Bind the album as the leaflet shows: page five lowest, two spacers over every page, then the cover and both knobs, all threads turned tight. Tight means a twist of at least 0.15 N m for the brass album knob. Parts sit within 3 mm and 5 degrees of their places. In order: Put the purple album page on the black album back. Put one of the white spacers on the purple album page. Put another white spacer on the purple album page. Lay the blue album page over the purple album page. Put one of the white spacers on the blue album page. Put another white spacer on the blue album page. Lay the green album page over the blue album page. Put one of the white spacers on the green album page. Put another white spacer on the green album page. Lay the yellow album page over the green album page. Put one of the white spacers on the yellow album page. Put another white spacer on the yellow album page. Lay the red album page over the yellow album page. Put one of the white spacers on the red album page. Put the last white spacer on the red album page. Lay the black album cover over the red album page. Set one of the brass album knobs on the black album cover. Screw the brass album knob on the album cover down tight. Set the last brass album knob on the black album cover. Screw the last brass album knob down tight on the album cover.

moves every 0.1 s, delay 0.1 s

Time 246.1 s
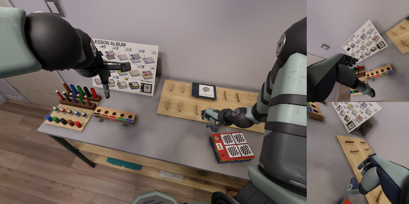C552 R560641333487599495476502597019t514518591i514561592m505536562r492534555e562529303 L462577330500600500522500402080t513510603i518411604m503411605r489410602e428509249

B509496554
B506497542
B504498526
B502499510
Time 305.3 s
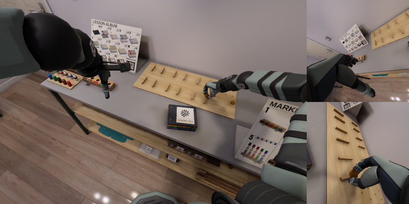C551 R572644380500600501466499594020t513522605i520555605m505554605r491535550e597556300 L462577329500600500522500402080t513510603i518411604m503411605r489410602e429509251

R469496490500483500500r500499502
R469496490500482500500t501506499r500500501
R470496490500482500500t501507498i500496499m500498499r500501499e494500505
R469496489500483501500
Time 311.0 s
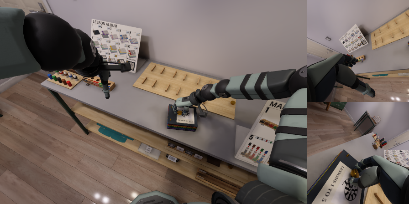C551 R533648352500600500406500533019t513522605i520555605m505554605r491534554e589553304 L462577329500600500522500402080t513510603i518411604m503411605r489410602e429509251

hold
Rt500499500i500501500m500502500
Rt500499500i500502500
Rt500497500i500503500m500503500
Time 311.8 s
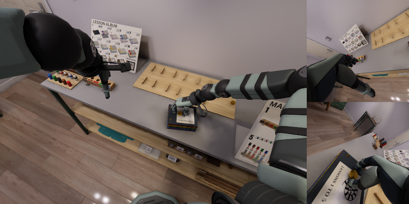C551 R533647352500600500406500533036t512515605i520563605m505563605r491534554e589553304 L462577329500600500522500402080t513510603i518411604m503411605r489410602e429509251

hold
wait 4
R502499497
R504498495
hold
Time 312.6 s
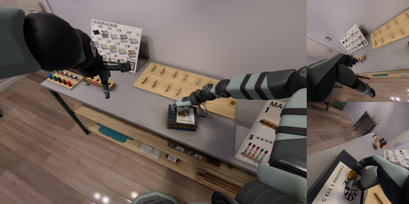C551 R534647352500600500406500533038t512514605i520564605m505565605r491534555e591552303 L462577329500600500522500402080t513510603i518411604m503411605r489410602e429509251

hold
hold
hold
Rt500506500i500496500m500496500
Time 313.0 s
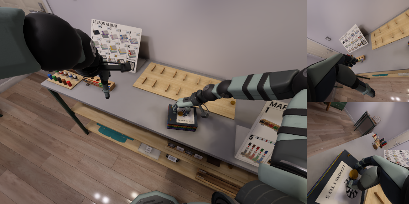C551 R534647351500600500406500533038t512514605i520564605m505564605r491534555e591552303 L462577329500600500522500402080t513510603i518411604m503411605r489410602e429509251

Rt500507500i500495500m500495500
Rt500507500i500495500m500495500
Rt500506500i500495500m500495500
Rt500503499i500498500m500499500
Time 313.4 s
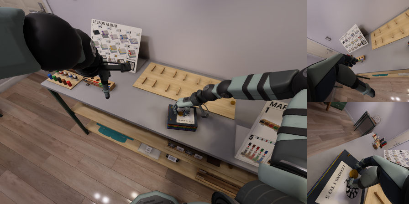C551 R534647351500600500406500533025t513521605i520559605m505559605r491534555e591552303 L462577329500600500522500402080t513510603i518411604m503411605r489410602e429509251

Rt501508498i499496499m500496499r500500499
Rt501513496i499494498m500494498r500500498
Rt501514496i499492498m500493498r500500497
hold
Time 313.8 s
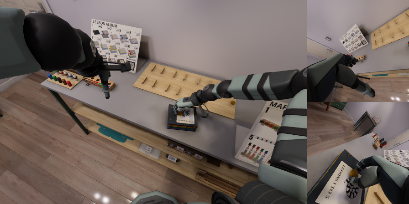C551 R534647351500600500406500533019t513525604i520557605m505556605r491534553e591552303 L462577329500600500522500402080t513510603i518411604m503411605r489410602e429509251

Rr500500498
Rt501508498i499495499m500497499r500500498
Rr500500498
Rr500500498
R498494501r500501498
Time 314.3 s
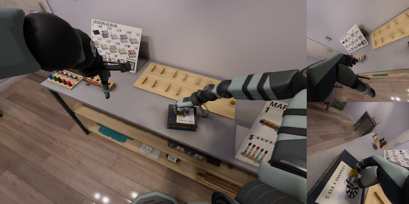C551 R534647351500600500406500533020t513524604i520557605m506556605r491534550e591552303 L462577329500600500522500402080t513510603i518411604m503411605r489410602e429509251

R495484505
R489482514
R482489524t500508498i500495499r500501498
R479496527
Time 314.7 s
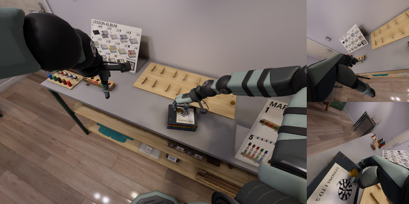C551 R531642356500600500406500533020t513524604i520557605m506556605r491535549e585551306 L462577329500600500522500402080t513510603i518411604m503411605r489410602e429509251

R481498524
R488498515t501507498r500501499
R495498505501500500500r500501500
R499498499
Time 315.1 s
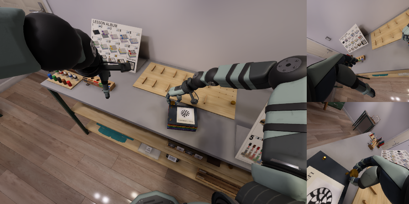C552 R524641365500600500406500533020t512524604i520557605m506556605r491536547e579552309 L462577329500600500522500402080t513510603i518411604m503411605r489410602e430509250

Ri499496499
hold
hold
hold
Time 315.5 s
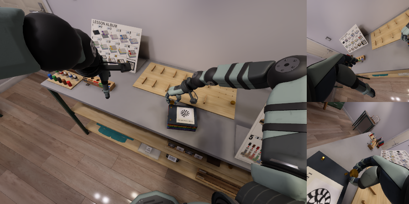C551 R524641365500600500406500533020t512524604i520557605m506556605r491536547e579552310 L462577329500600500522500402080t513510603i518411604m503411605r489410602e429509251

R500499499
R501499499
hold
hold
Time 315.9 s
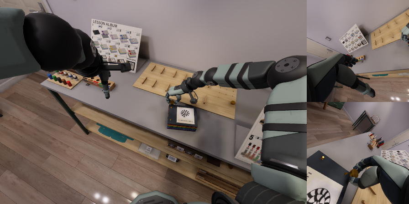C551 R525641365500600500406500533020t512524604i520557605m506556605r491536547e579552310 L462577329500600500522500402080t513510603i518411604m503411605r489410602e429509251

R499499499
hold
R497502495
R496506492500500501500
R497506494
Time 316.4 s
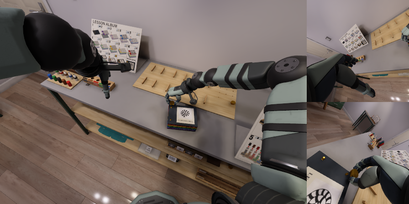C551 R524643364499600500406499533020t512524604i520557605m506556605r491536547e579553310 L462577329500600500522500402080t513510603i518411604m503411605r489410602e429509251

R499505497
R499505498
R499505499
R499503499
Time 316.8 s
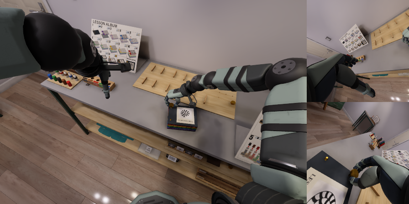C551 R523645364499600500406499533020t512524604i520557605m506556605r491536547e579555310 L462577329500600500522500402080t513510603i518411604m503411605r489410602e429509251

R500504498t501510498i500495499m499496498
R500504498t502512497i500494498m499495498
R499504498499500500500t502513497
R499501499t502511497m500497499
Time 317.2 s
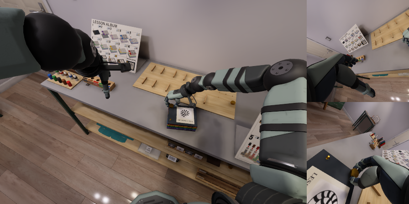C551 R524647364499600500406499533018t512525604i521557605m505554604r491536547e579556311 L462577329500600500522500402080t513510603i518411604m503411605r489410602e429509251

Rt502509498i499495499m501498500
Rt502510497i498494499
Rt502507498i499495499m500499499
R499500499500502500500t502510498i499494499m500497499
R499500499500511500500t502513496i499493498m500496498
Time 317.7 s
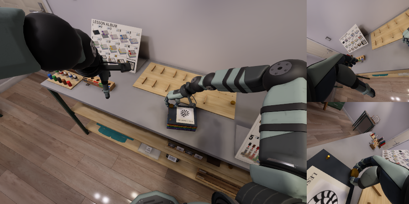C551 R524647364499600500406499534019t513524604i521557605m505555604r491536547e579556311 L462577329500600500522500402080t513510603i518411604m503411605r489410602e429509251

R500499499500523500500e508499496
R500500499500536499500t503515495i498492498m500496498
R500500499500546499500t503513496i498493498m500497499
R500499499499551499500e488495504
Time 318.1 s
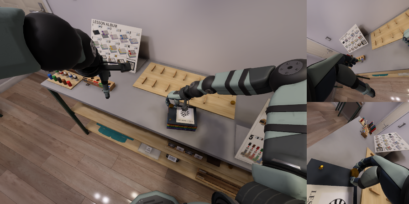C551 R524647364499600499443500582018t513525604i520557605m505554604r491536547e581554309 L462577329500600500522500402080t513510603i518411604m503411605r489410602e429509251

R500500499499551499500t502515496i499492498m500496499
R500500499500551499500t502517495i499490498m500495498
R500500499500550499500t502516495i499491498
R500500499500550499500t503517494i498490497
